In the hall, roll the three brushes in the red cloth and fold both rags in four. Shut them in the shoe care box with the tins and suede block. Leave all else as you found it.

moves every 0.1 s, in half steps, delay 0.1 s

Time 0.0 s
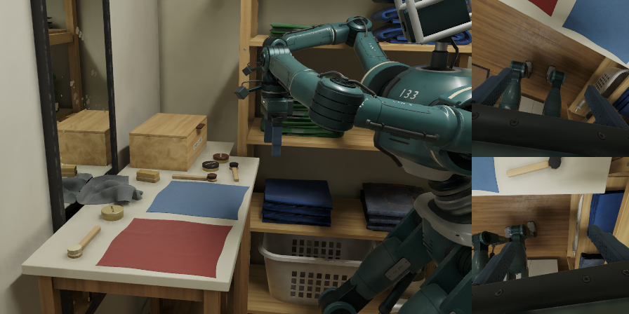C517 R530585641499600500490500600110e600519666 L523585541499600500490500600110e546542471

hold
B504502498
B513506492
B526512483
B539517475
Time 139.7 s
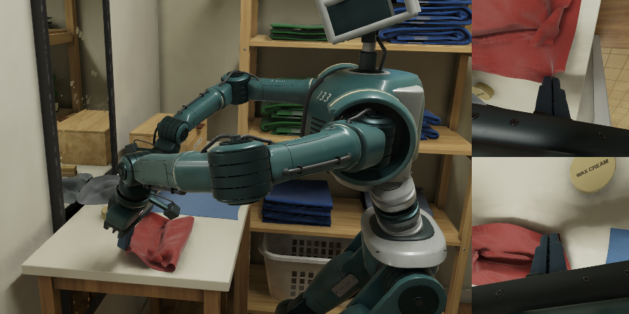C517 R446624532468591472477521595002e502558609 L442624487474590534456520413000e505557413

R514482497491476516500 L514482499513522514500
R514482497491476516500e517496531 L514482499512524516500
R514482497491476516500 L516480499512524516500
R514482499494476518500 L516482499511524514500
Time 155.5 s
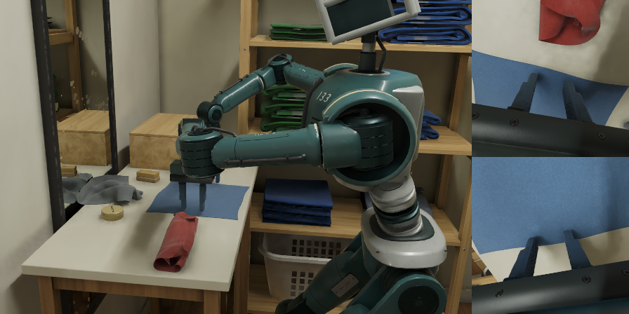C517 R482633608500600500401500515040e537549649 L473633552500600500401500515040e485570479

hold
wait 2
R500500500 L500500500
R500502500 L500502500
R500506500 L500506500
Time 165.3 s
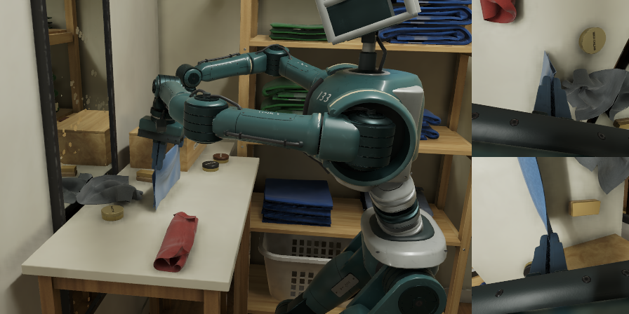C517 R458606612482598502403482515002e533542645 L449606556482598502403482515003e486554485

R512530498502500520500e528508519 L512530499502500518500
R516532497503500522500 L516532499502500520500
R520530498503500522500 L520532498503500522500
R524530497502500520500 L523530495503500522500
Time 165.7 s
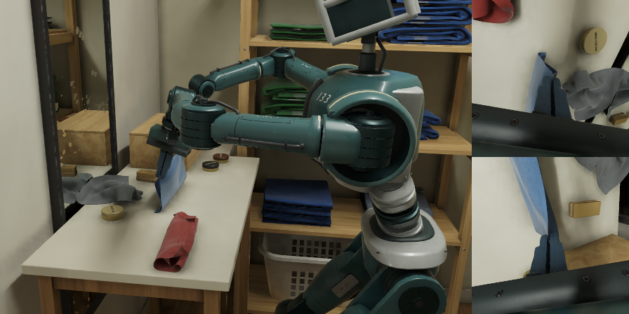C517 R461612611467594504407467515002e540544649 L452612556468595504407467515003e485556481

R526530497503500522500 L525530495502500520500
R528530496503500522500 L528530496502500520500
R530530496503498522500 L530528496503500522500
R530528496501498522500 L532528495503500522500
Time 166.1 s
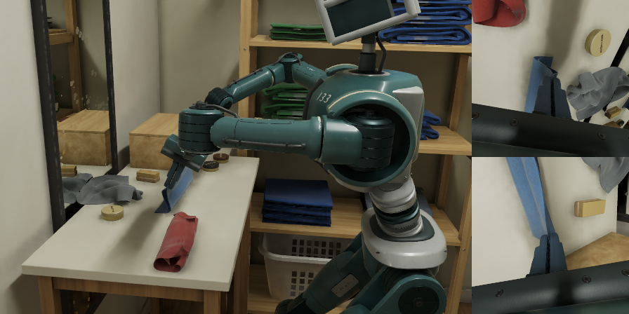C517 R467618610453588506413453514002e547549653 L458618555453588505413453514003e484558478

R532528495501500522500 L533528493502500520500
R534526495502500520500 L534528495502500520500
R536526494502500520500 L536526494503500522500
R536524494503500522500 L538524494501498522500
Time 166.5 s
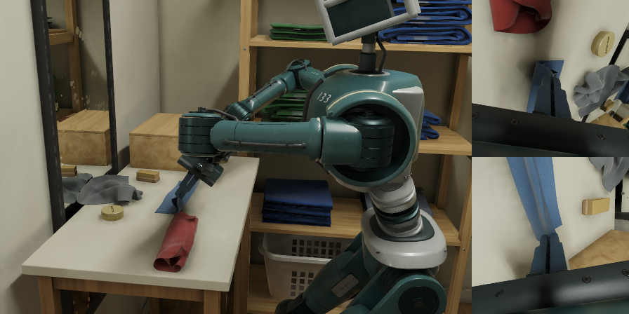C517 R474624609441580507421440513002e555555656 L465624554440580507421440513003e484560479

R538522494503500522500 L538522494500498520500
R538520494503500522500 L538522494502500520500
R536518494503500522500 L537520492502500520500
R533516493502498520500 L533516493502500518500
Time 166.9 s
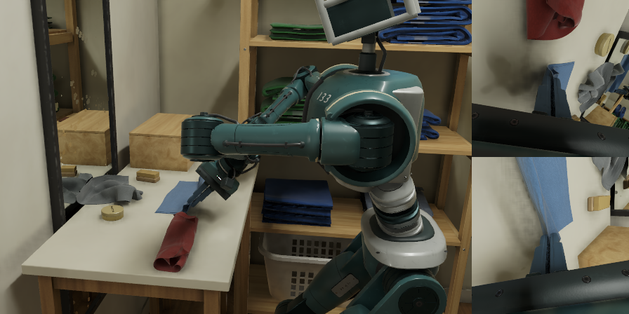C517 R482629608429570508431429512002e562560658 L473628552429570508431429512003e485564483

R525512495501498514500 L526512497501500514500
R518506496500500510500 L518508498500500510500
R508502498
hold
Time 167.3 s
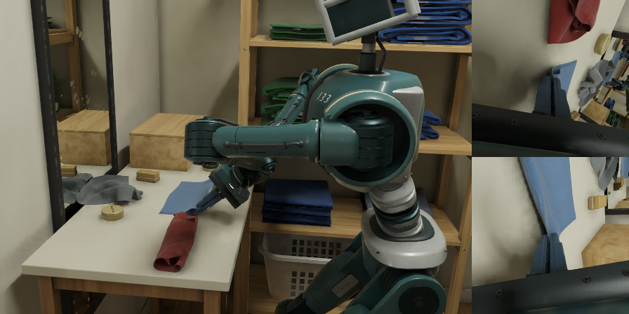C517 R486630607424564509437423512002e565562658 L477630552424564509437423511003e486566486

L500500498
hold
L500500500
hold
R500500500500500500512 L500500500500500500512
hold
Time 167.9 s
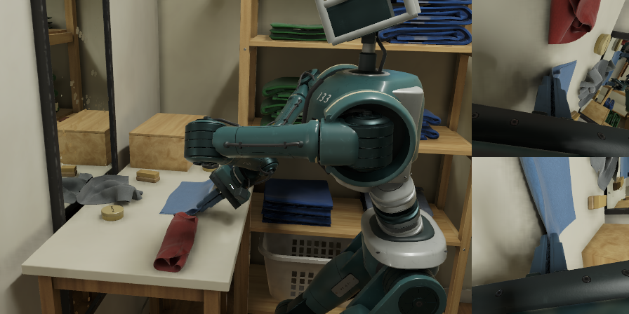C517 R486630607424564509437424512009e565562658 L477630552424564508437424511005e486566486

L500500500
hold
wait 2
R504500501 L504500499
R510498500 L510498498
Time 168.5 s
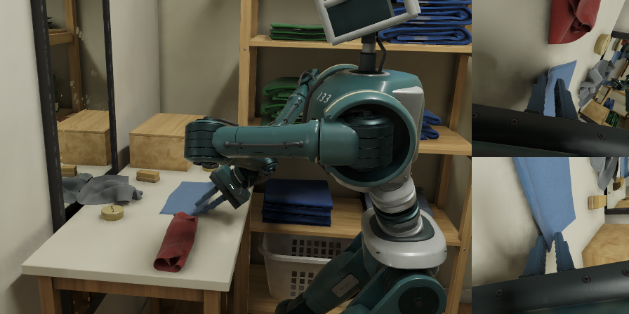C517 R487630607424564509437424512014e566562658 L477630552424564508437424511015e486566486

R518494498 L520494496
R524490497 L526490497e502490512
R526486497500500498500 L530486496500500498500e502486512
R518490498 L528482496499500496500e502488508
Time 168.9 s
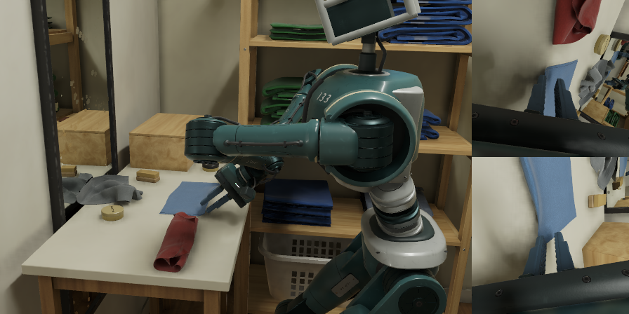C517 R491628606424565509436424512014e570562658 L482628551424565509436424512015e487564488

L518488496e501494504
hold
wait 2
L500498500
R500490500e502492500 L500490500e500490498
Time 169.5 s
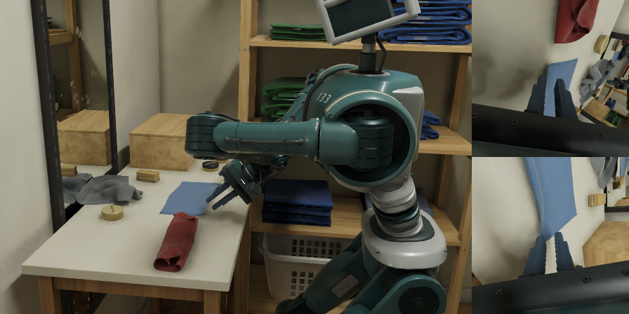C517 R492628606424565508436424512014e571562658 L485627550425566508435425512015e487563488

R500474500e502476500 L500474500e500474498
R500458500e502460500 L500458500e500458498
R500450500e504452499 L500450500e500450498
R500444502e506450501 L500444500e500448498
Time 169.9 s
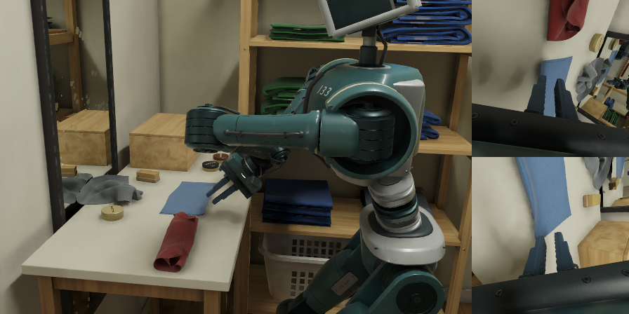C517 R492621606424565509436424512014e572555658 L485620551425566508435425512015e487556488

R500446500e504452501 L500446500e500450498
R500454500e500454500 L500454500e500454500
R500466500e494456499 L500466500e500460502
R500480500e492468500 L500482500e500474502
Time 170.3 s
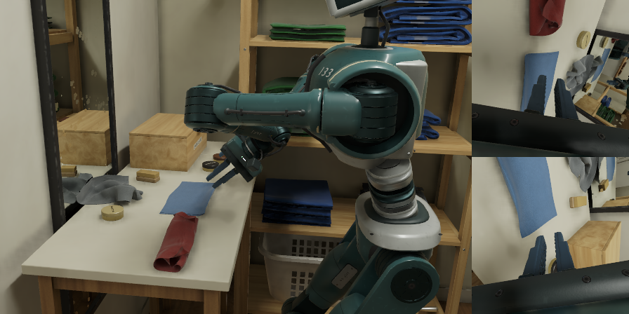C517 R492610606424565509436424512014e572545658 L485609550425566508435425512015e487546488

hold
L500500500
hold
hold
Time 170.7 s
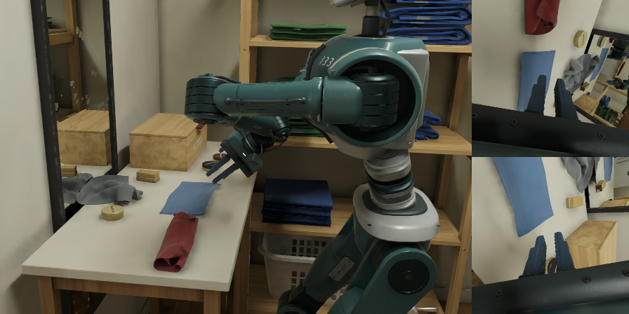C517 R492609606424565508436424512014e571543658 L485608550425566508435425512015e487545488

R500500500
B501499505
B504495518
B508490536
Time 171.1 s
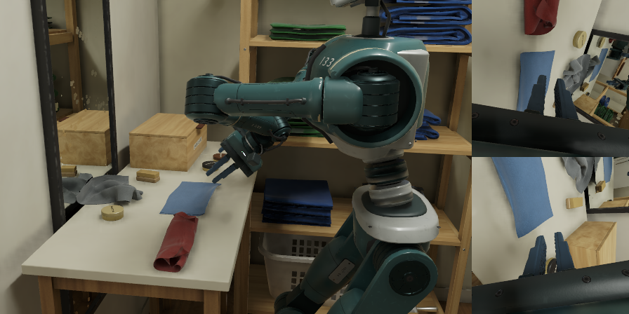C517 R490609605424565507436424510014e568543659 L484608549425566507435425510015e487545487

B511486552
B513483563
B515482568
B515482567
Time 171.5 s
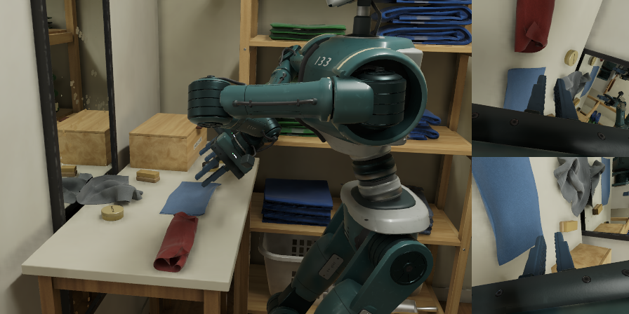C517 R472609596424565494435424499014e540543662 L476608539425566494434425499015e490545479

B513484560
B510487548
B507492533
B503497515
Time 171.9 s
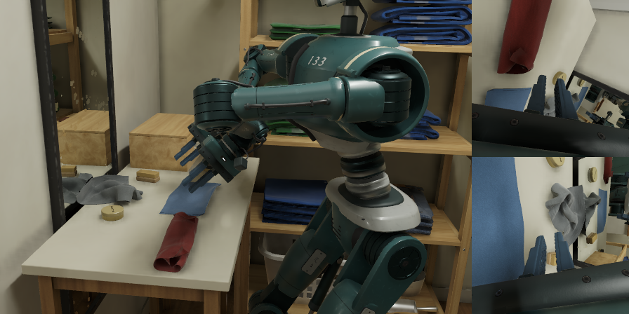C517 R458609585426565483436424490014e516543661 L470608530427566483435425489015e493545472

hold
hold
hold
hold
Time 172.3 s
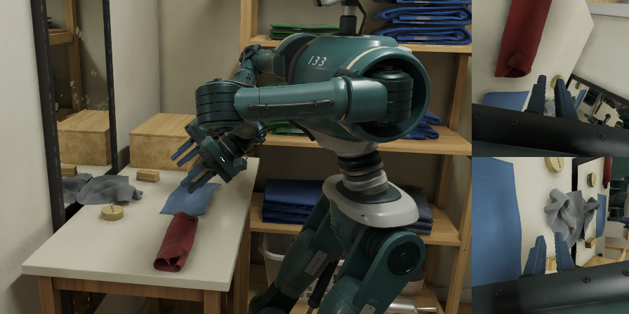C517 R458609585426565483436424490014e516543660 L470608529427566483435425489015e493545472

hold
hold
R497498507500504498506 L500498498502500500506
R495494513497508495510 L499498496502502498507
R493486524494516491500 L497496495503504495500
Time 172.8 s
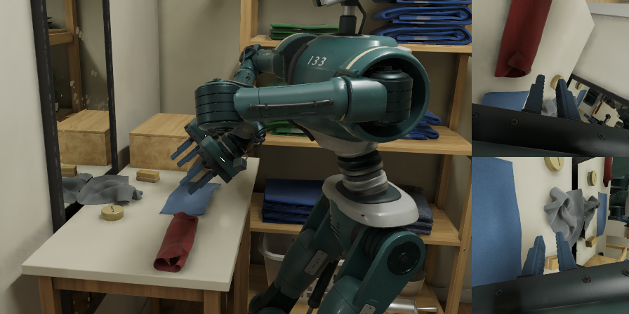C517 R458609586427566484434425492024e516543661 L470608529427566483435425489022e493544470

R491482533494522489505 L497494495505506493500
R488478539493526487500 L496492493505506493500
R486476542493528485504 L496492491506506491503
R487476544490528484500 L496494491506506491500
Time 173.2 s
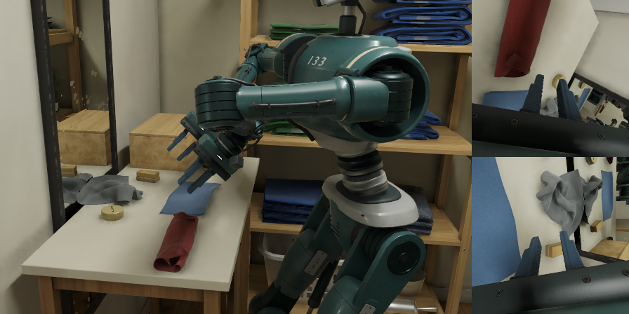C517 R456604593431572493428431508033e521542662 L469606528430571489430429489025e494542465

R487476544490528484504 L496494489506508491500
R489476543491528486500 L494492491507508492500
R489476543493530485504 L494492491507506492503
R487476544492530483500 L496492491506506491500
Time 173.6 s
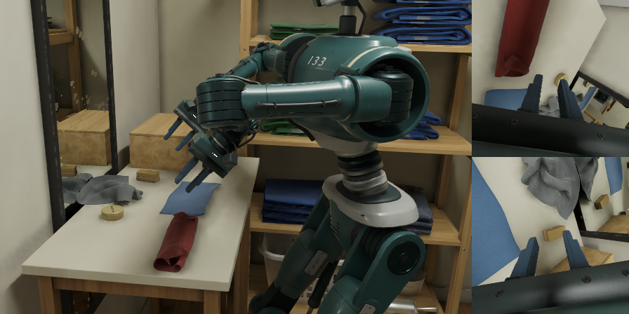C517 R453599603439579501424441528041e526541664 L468605526434575496425434490028e495540457

R487476544490528484504 L496492491506506491500
R487476544491528486500 L494492491506508491500
R489478543491530486504 L496494491506508491500
R491480545491530486500 L496492489505506493500
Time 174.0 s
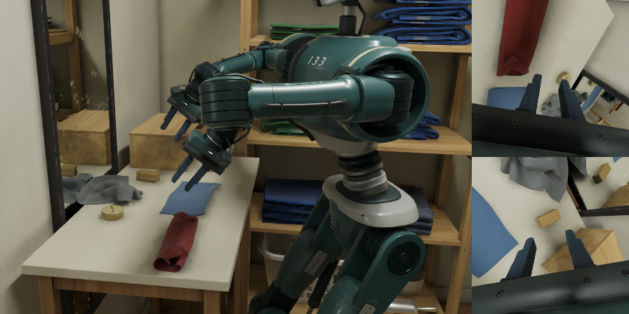C517 R450594612449586507426452548049e527541664 L467603523440580502420440491028e497539450

R496480548491530488506 L496492491505506493504
R506484556494530489500 L496492491502504491500
R518490564494532491505 L496494489502504491500
R525494568493532495500 L496494489500504492500
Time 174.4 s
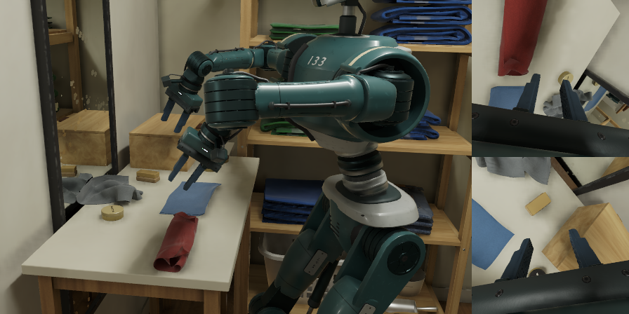C517 R451591623459590512435462566060e531541665 L466602521445583506417445493032e499537446

R531496571493532497506e554516505 L496494489498502492500
R532496573495532497500e554522505 L496494491496502491500
R532498573495534495506 L496494489498502490504
R532498573495534495500 L496494489498502492500
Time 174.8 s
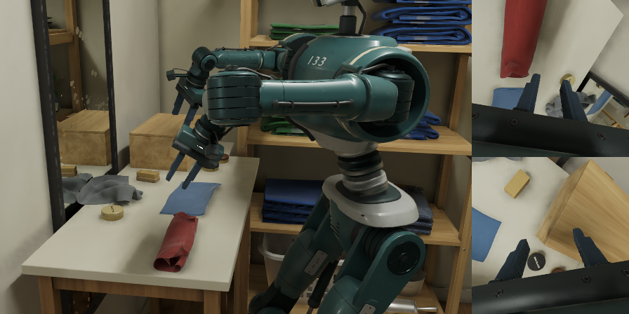C517 R458590638465592517452467581072e542544666 L466600519451587506413451495035e500535443

R534498573495534497505 L496494489498502492500
R534498573495534497500 L496494489496504491500
R532498573493532497506 L496494489496504491500
R532496573493532497500 L496494489498502492500
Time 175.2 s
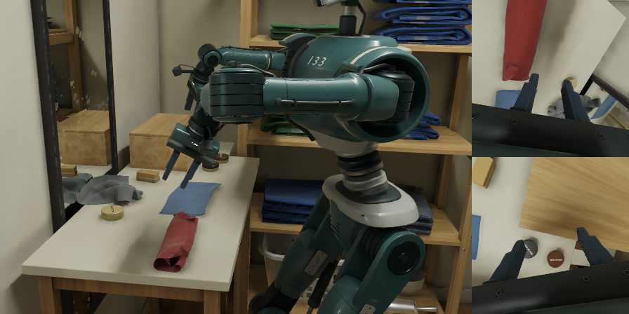C517 R465590654471594520473472592083e551546665 L465599517456590505410456498036e501533442

R532496573495534495505e526512497 L496494489498502492503
R531496571495534495500 L496494489498502492500
R531498571495532495506 L496494489498502492500
R531498567495530497500 L496496491498502492500
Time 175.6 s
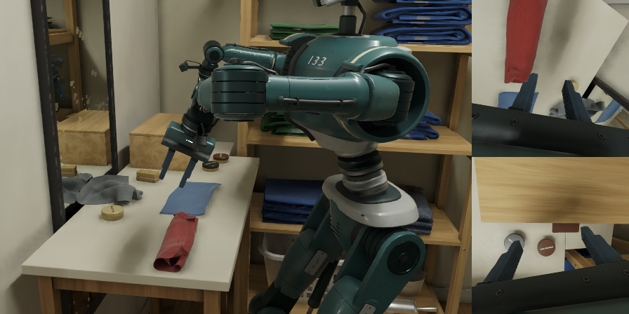C517 R472589669480595522495477597094e556548665 L464598514461592505408461500039e502532440

R527496562495528497500 L496496491498502492500
R520498547498522498500 L496496493499502494500
R513500530498514498500 L497498495497502497500
hold
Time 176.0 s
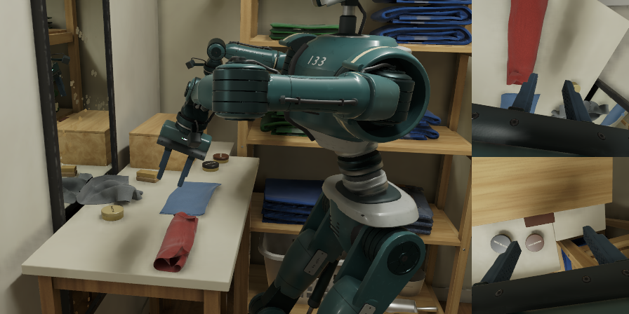C517 R476589679485596522510479597094e558548664 L463597513466594504406466502039e503532440

R501498504 L500500500
R500498500502500500500
hold
hold
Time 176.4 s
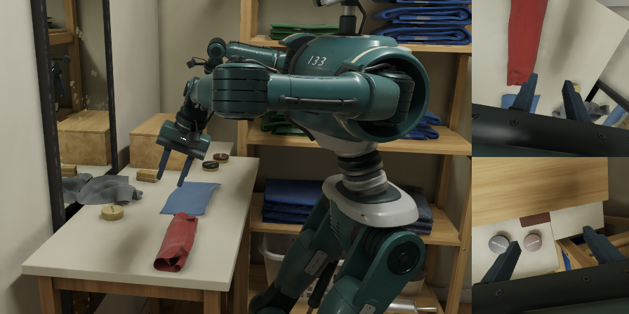C517 R477588680485596522511479597094e558547664 L463597512466594503406466502039e502532440

R498506498497500503500
R497512497493500506493e505516497
R495520495490502510500e513518495
R492528491487502515489e519518494
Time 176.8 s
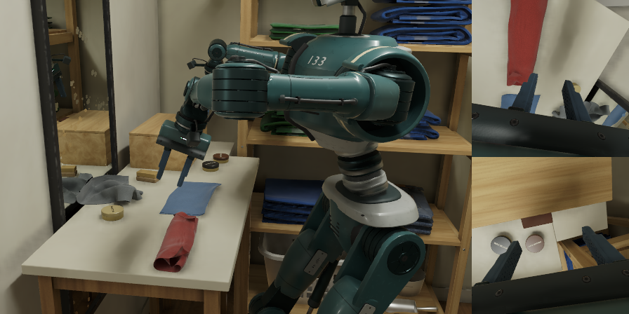C517 R476591679481597518512484598087e559550664 L463597513466594503406466502039e502531440

R490534490483502518500
R490538490484502520497
R488538492485502517500
R487538495488502513500
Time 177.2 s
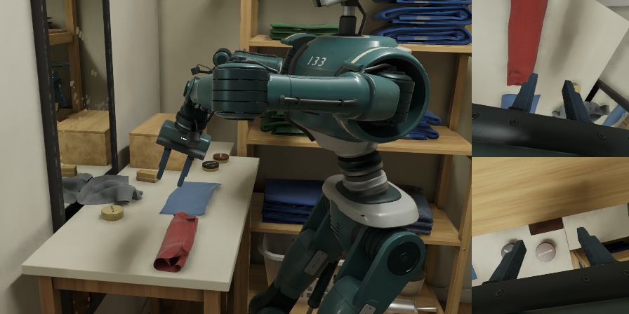C517 R474598677469595508515497599078e564553662 L463597513466594504406466502039e502532440

R485536499
R488532501497500503500e494510499
R492522500
R494514501
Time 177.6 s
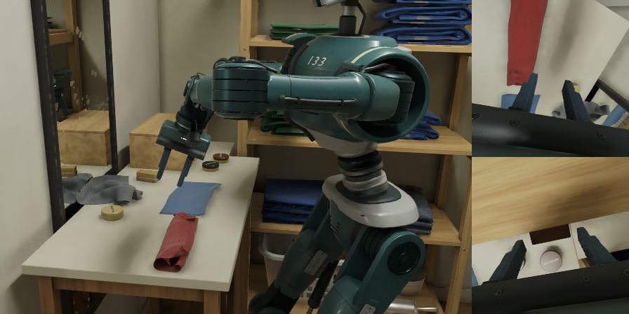C517 R471605677466594505516501599078e563555662 L463597513466594503406466502039e502532440

hold
hold
hold
R500500500500500500497
hold
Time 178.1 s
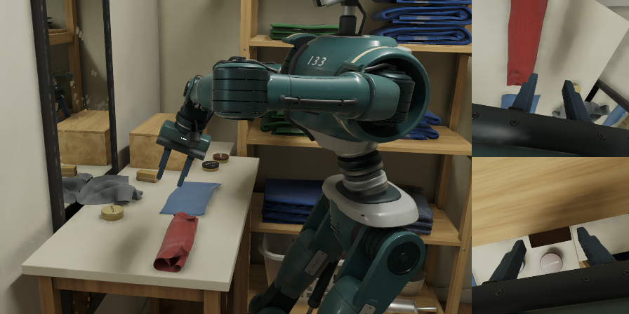C517 R471606677466594505516501599078e563555662 L463597512466594503406466502039e502532440

hold
R500500500500500500497
hold
R500500500500500500497
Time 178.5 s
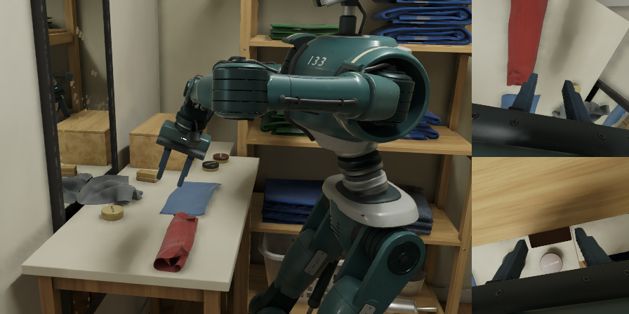C517 R471606677466594505516501599072e562555662 L463597513466594503406466502039e502532440

hold
R500500500500500500497
hold
R500500500500500500497
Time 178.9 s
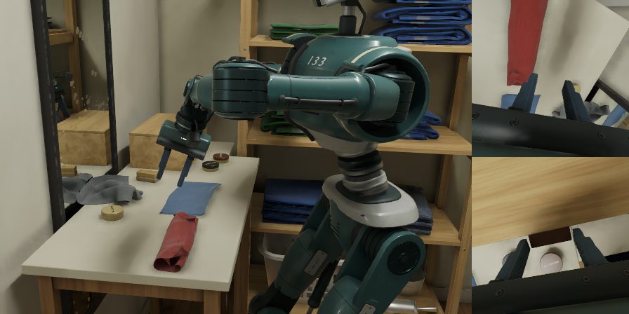C517 R471606677466594505516501599066e562555662 L463597513466594503406466502039e502532440

hold
R500500500500500500497
hold
R500500498500500500497
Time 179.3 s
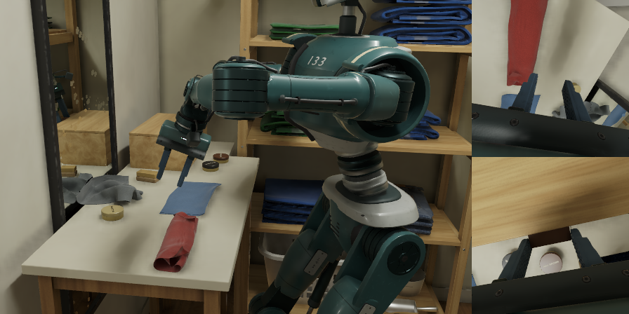C517 R471606677466594505516501599060e563555662 L463597513466594503406466502039e502532440

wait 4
R500498498
R500494498
R500490498
R498486498
R498484498
R498484498502500502500
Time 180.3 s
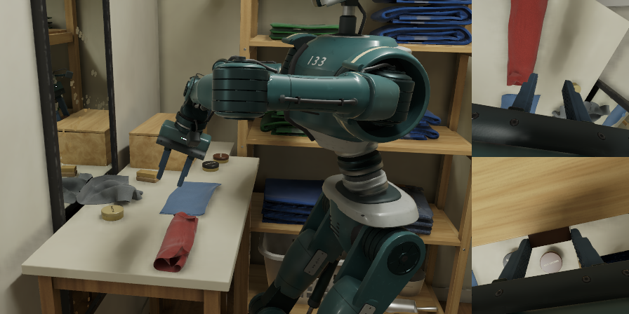C517 R471604677466594505516500599060e562555662 L463597513466594503406466502039e502532440

R498486498
R498486498
R498486498
R498486498
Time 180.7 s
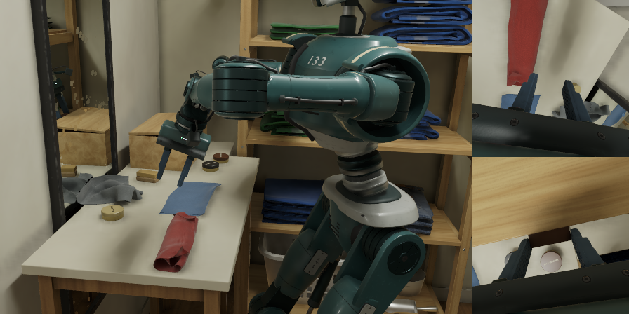C517 R470601677466594506516500599060e562554662 L463597513466594503406466502039e502532440

R498486498
R498484498500500502500
R498484498
R498486498
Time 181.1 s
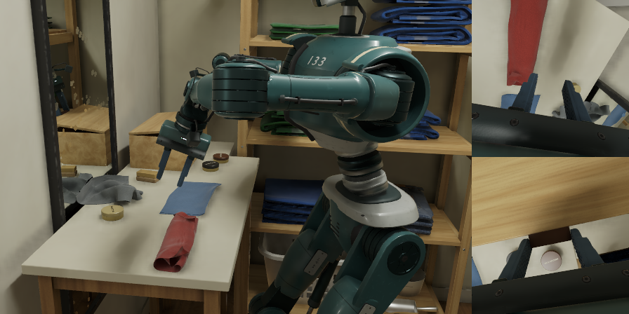C517 R470599677466594506515499599060e562554662 L463597513466594503406466502039e502532440

R498486498500500502500
R496486499
R496486499
R496486499
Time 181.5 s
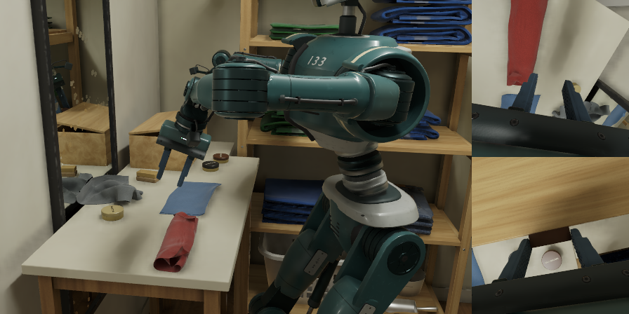C517 R470596677465594506515499599060e561553663 L463597513466594503406466502039e502532440

R496486499
R496486499500500502500
R496486499
R496486501e496510499
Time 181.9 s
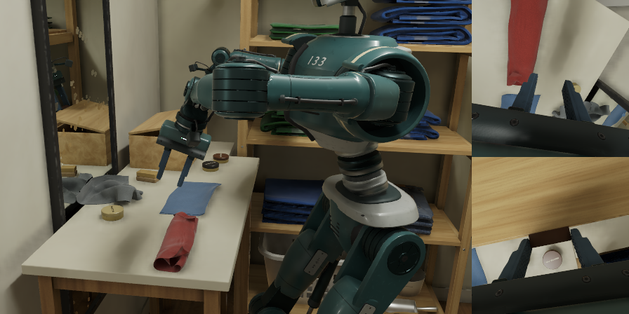C517 R469594677465594506515499599060e561553663 L463597513466594503406466502039e502532440

R496486501500500502500e496510499
R496486501e500502500
R496488499500500502500
R496486499
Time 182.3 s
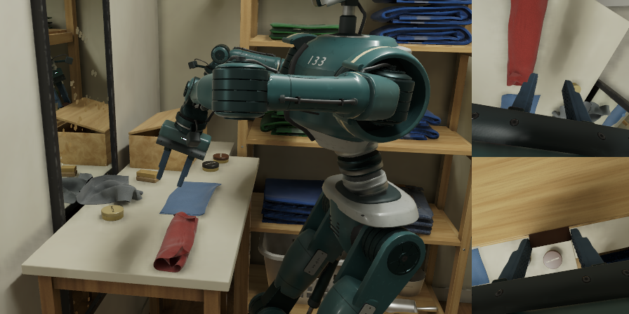C517 R468591677465593506515500599060e560553663 L463597513466594503406466502039e502532440

R496486499500500502500
R496486499
R496488499500500502500
R496488499
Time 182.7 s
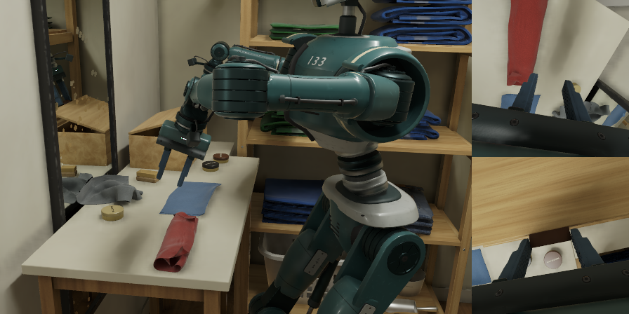C517 R468589677464593506515499599060e559553663 L463597513466594503406466502039e502532440

R496488499
R496490501
hold
hold
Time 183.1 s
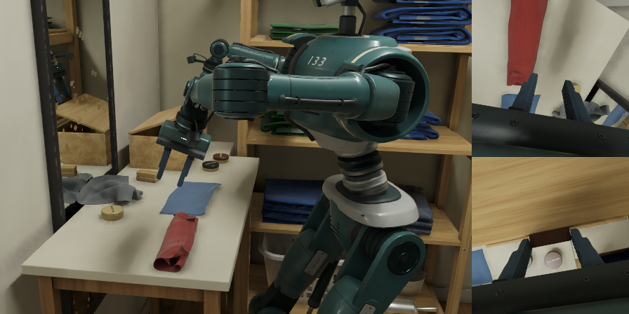C517 R467587677464593506515500599060e558553663 L463597513466594503406466502039e502532440

hold
R498496500500500502500
R496492499
R496490499
R494488501500500502500
R494488501
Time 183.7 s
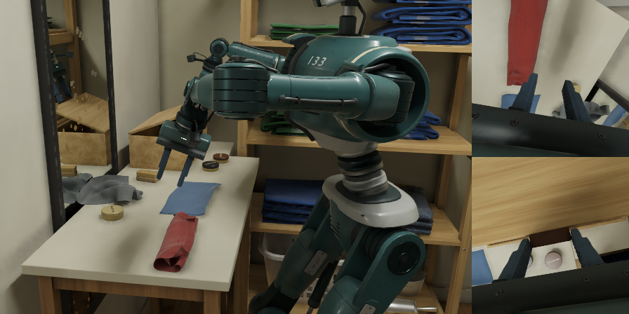C517 R467586677463593506515500599060e558552664 L463597513466594503406466502039e502532440

R494486501
R494488501500500502500
R494488501
R494488501
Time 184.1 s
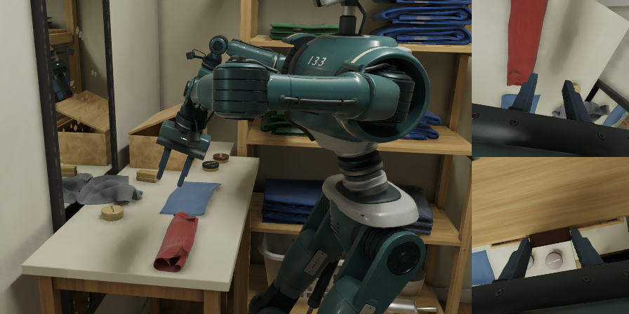C517 R465583678462592506515500599060e557552664 L463597513466594503406466502039e502532440

R494488501500502502500
R494488501
R494488501500500502500
R494488501500500502500
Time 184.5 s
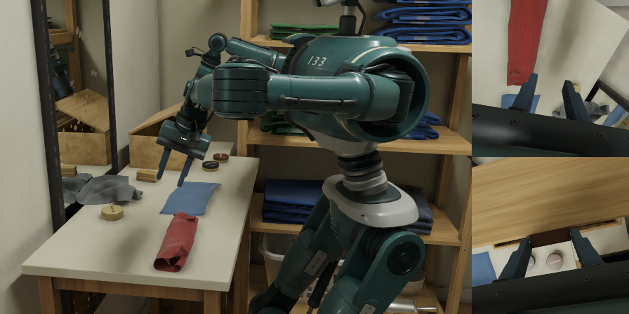C517 R464581678462592506515500599060e556551664 L463597513466594503406466502039e502532440

R494490501
R494488501
R492486502
R492488502
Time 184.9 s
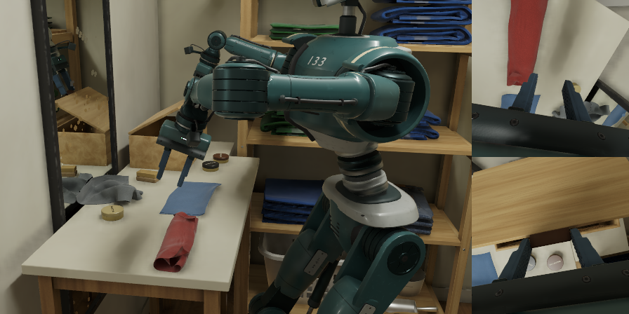C517 R463579678461592506515500599060e554550664 L463597513466594503406466502039e502532440

R494488501500500502500
R494490501
R494488501
R492488502500502502500
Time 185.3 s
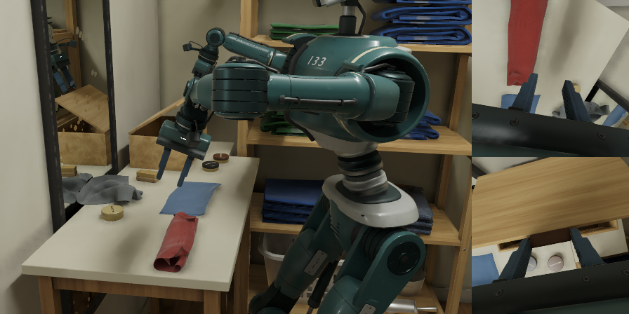C517 R462577678461592506515500599060e553550665 L463597513466594503406466502039e502532440

R492488502
R492490502
R494490501
R492490502500500502500
